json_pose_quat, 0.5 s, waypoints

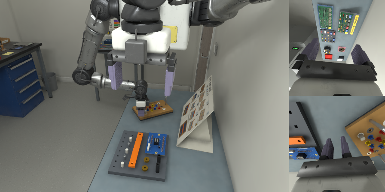R -14 -81 90, 0 0 -100, -98 -21 0, 23. L 609 89 607, 0 0 -100, 0 100 0, 94. Base. Camera 948 179 779, -84 -21 -50, -24 97 0
{"right": {"position": [-0.014, -0.081, 0.090], "rotation": [0.001, 0.778, -0.628, 0.000], "gripper": 0.023}, "left": {"position": [0.609, 0.089, 0.607], "rotation": [0.000, -0.001, 1.000, 0.000], "gripper": 0.094}, "base": [0.000, 0.000, 0.000]}

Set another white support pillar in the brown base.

{"right": {"position": [0.164, -0.093, 0.078]}, "left": {"position": [0.609, 0.089, 0.606]}}
